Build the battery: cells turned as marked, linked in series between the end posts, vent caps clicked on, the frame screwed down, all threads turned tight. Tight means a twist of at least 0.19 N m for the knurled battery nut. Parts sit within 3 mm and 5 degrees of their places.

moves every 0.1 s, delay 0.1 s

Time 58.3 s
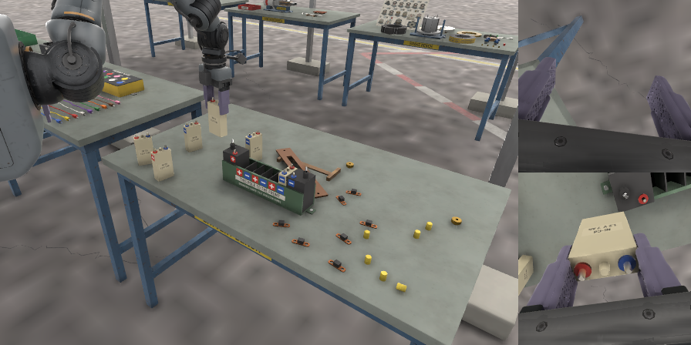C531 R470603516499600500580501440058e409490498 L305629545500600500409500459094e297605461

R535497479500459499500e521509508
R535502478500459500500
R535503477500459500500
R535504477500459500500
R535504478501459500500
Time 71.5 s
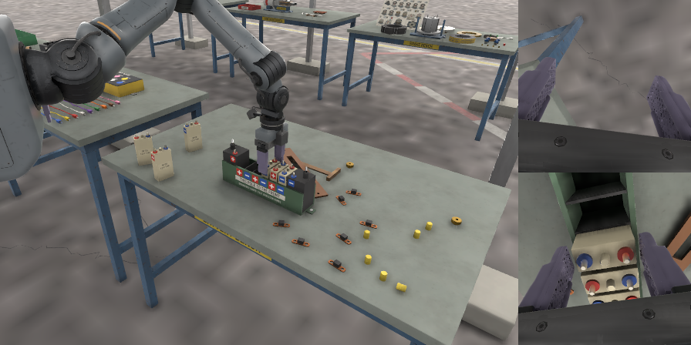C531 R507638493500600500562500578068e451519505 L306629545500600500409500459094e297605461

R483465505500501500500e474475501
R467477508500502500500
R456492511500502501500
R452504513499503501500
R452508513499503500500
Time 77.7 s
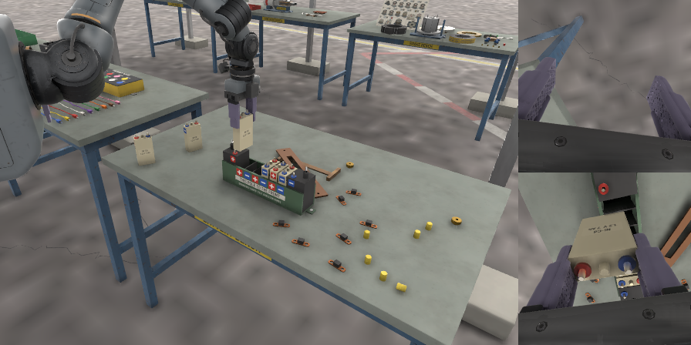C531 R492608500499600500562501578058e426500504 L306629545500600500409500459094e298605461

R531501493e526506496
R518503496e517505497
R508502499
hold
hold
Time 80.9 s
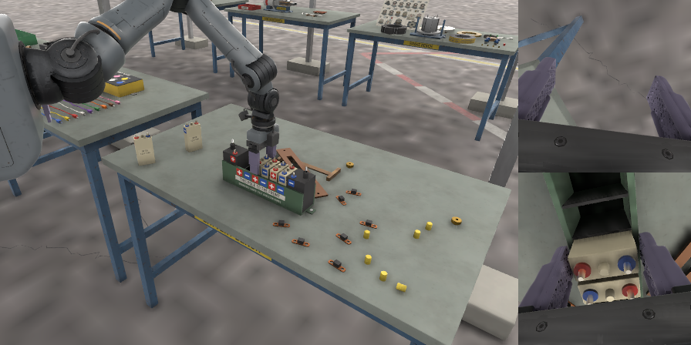C531 R501643498500600500561500579068e448520508 L306629546500600500409500459094e297605461

R500489500
R500475500500500500508
R500462501
R497458503500501500500e481474495
R487468515500502500500
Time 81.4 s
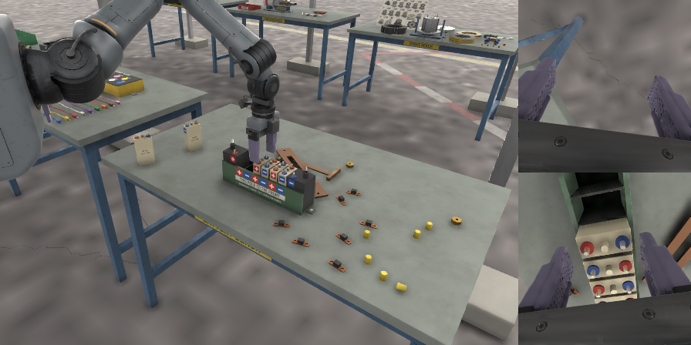C531 R501628498500600500562500579076e442512507 L306629546500600500409500459094e297605461

R475484527500504500500
R467498534500504500500
R465505537500504501500
R465505538500505500500
R464502538500505500500e474493503
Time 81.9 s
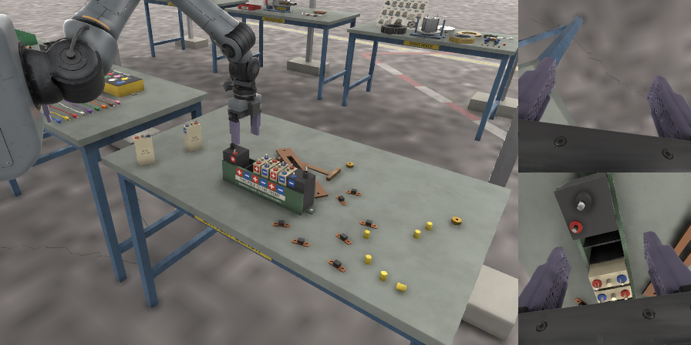C531 R484626516500600500568500573076e426507510 L306629545500600500409500459094e297605461

R463501538500505500500e476493501
R464501538500504500500
R465503538500504500500
R464504538500505501500
R464505538500505500500e484501503
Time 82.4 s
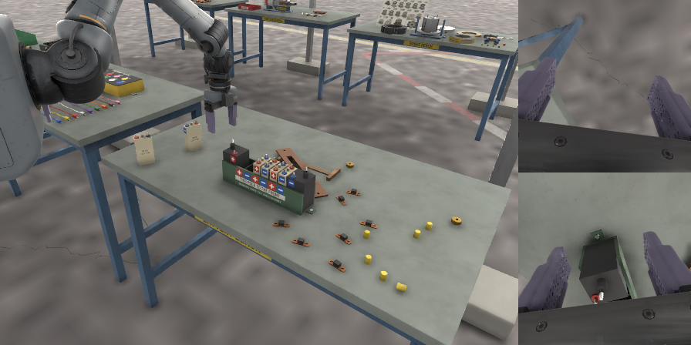C531 R464627537500600500574500567076e413505512 L306629546500600500409500459094e297605461

R464505538500504500500
R464506538500504500500
R465506537500505500500
R466505536501504500500
R470505533501503500500e485513508
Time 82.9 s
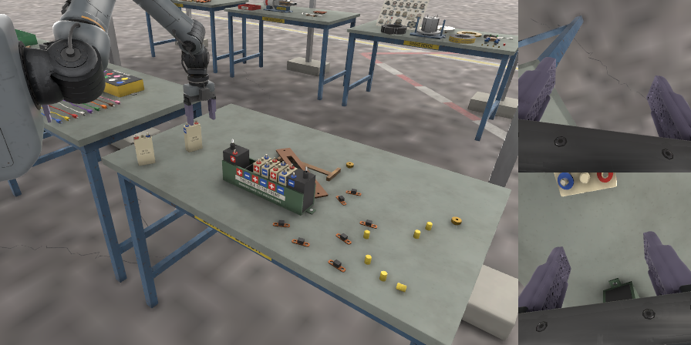C531 R445630558500600500580500560076e405509515 L306629546500600500409500459094e297605461

R477504525e483515508
R484503517e485514507
R492501508e492508504
hold
R501500500
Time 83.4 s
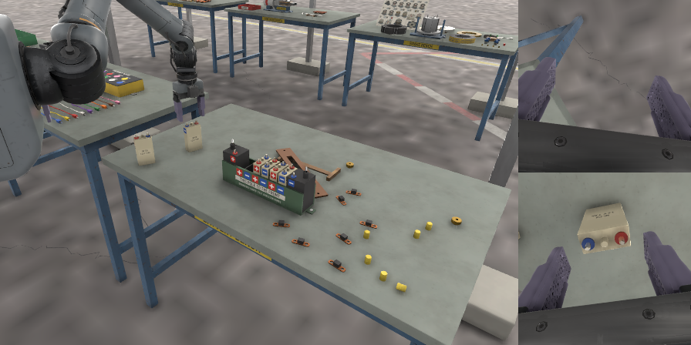C531 R437631566500600500580500559076e399514517 L305629546500600500409500459094e297605461

hold
R500502500
R500508499
R501516499500499500500e498514507
R501522499e495521510 L500500500
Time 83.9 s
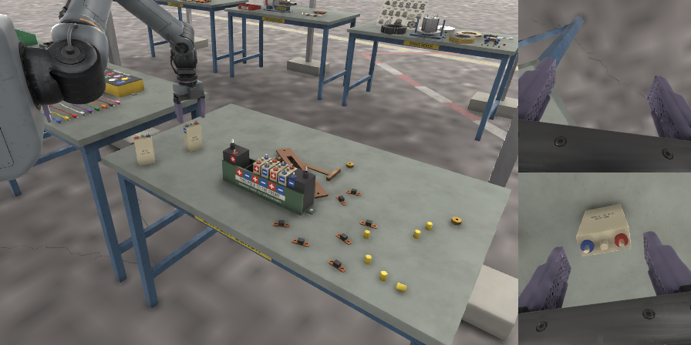C531 R437635565500600500580500560076e399517519 L306629546500600500409500459094e297605461

R500523500e496521509
R499519500e496518507
R500515500e494518506
R500508500e495512504
Re498503501
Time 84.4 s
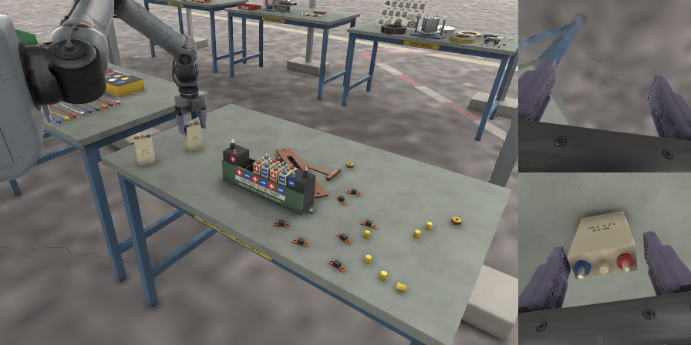C531 R438644565500600500580500560076e396526522 L306629546500600500409500459094e297605461

hold
R500500500500500501460
R500500500500500501460
R500500500500500500460
hold
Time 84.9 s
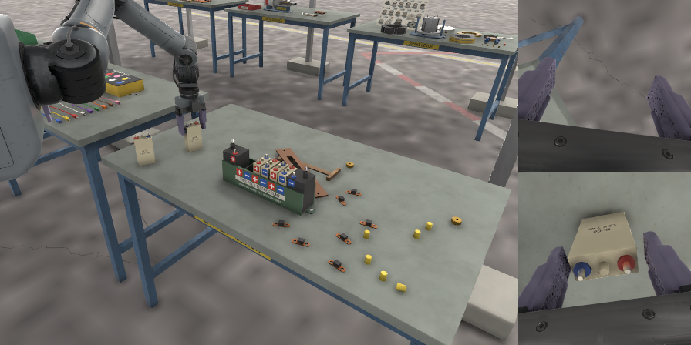C531 R437644565499600500580500560076e396526523 L306629546500600500409500459094e298605461

R500501500500500500460
R500500500500500500460
R500500500500500500490
R500500500500500500490
R500500500500500500490
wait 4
R503489497
R507478493
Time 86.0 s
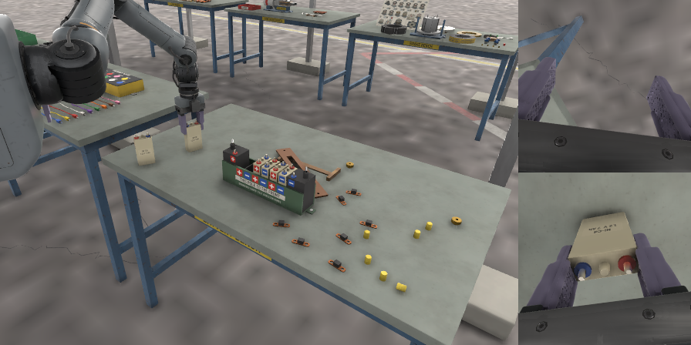C531 R437644565500600500580500560058e396525522 L306629546500600500409500459094e298605461

R516471485500498500500
R524468475500497500500
R528467470500497500500
R530468469500496500500
R530469468499495500500
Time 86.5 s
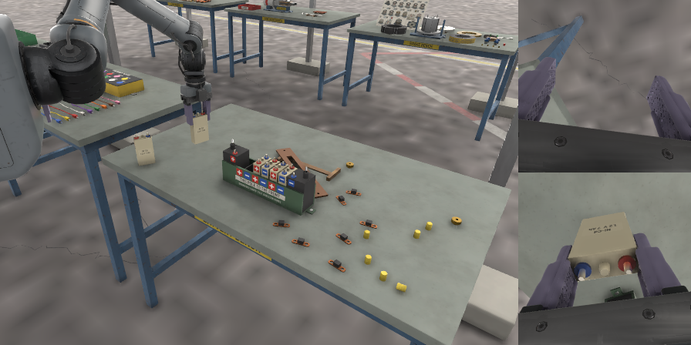C531 R448628553500600500577500564058e397514517 L306629545500600500409500459094e298605461

R530469468499495500500e509482490
R530469469500496500500e511482490
R530470468500496500500e512483490
R530471468500495500500e512485491
R531472467500495500500e514488491
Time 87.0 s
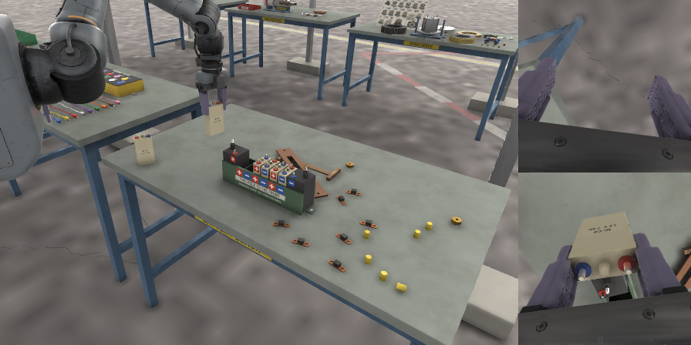C531 R465611536499600500571500570058e403505512 L306629546500600500409500459094e298605461

R533478466500495500500e518491493
R535485463499496500500e522495495
R536492462500496499500e526499497
R535499462500495500500e530503499
R533506464500496500500e533507500
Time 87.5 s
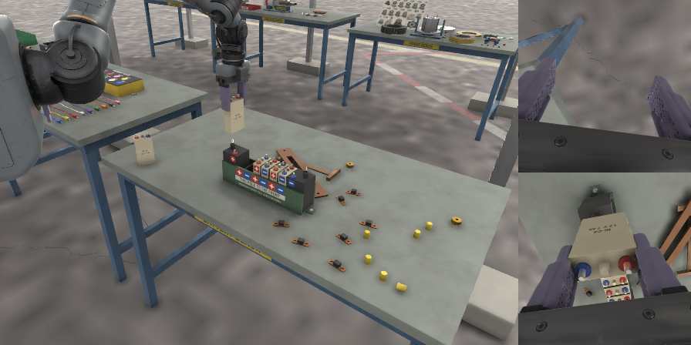C531 R483603516499600501565500576058e416503510 L306629546500600500409500459094e298605461

R530512468500497500500e532510500
R522513477e524509500
R513511487e515507500
R506506495e506504501
Re501501501
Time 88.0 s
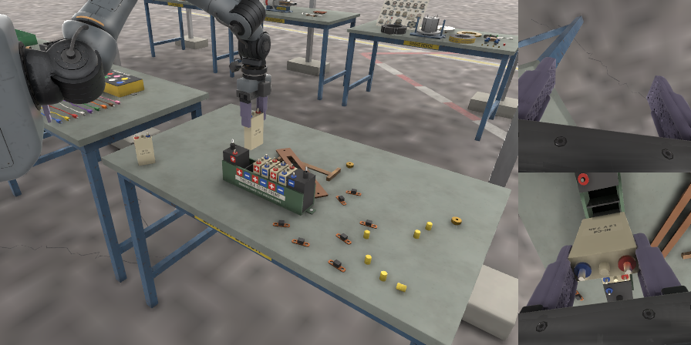C531 R495609503499600500562500579058e428507510 L306629545500600500409500459094e298605461

hold
hold
R500511500
R499524500
R499530499
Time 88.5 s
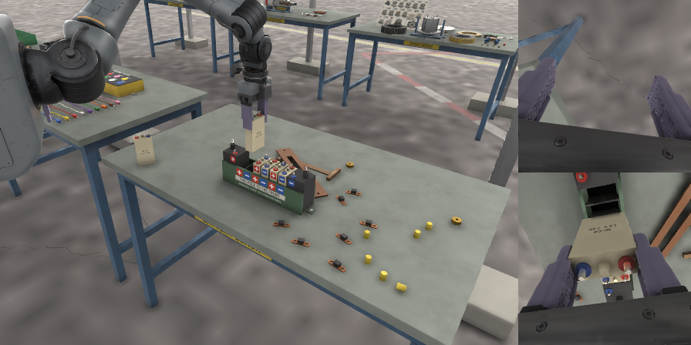C531 R495613503499600500562500579058e430510511 L306629546500600500409500459094e297605461

R500528500
R500521500
R500514500
R500509501
R500507501e502502500
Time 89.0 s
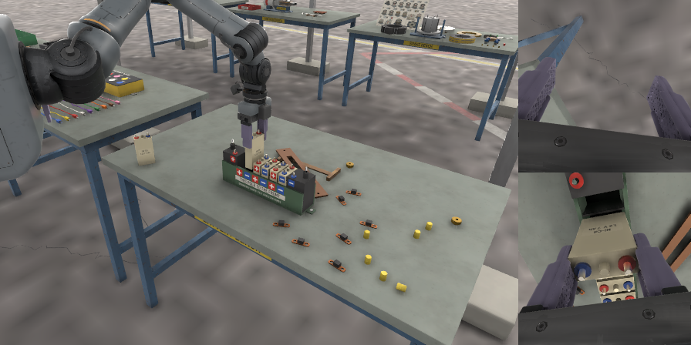C531 R495625502499600500562500579058e433516513 L305629546500600500409500459094e297605461

R501504500e502500499
Re500499500
hold
hold
R500508500
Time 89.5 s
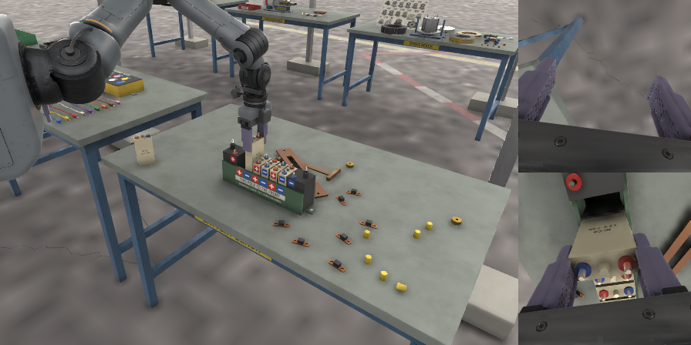C531 R495627502499600500562500579058e434516513 L305629546500600500409500459094e298604461

R500518500
R500525500
R500527500
R500522500
R500515500
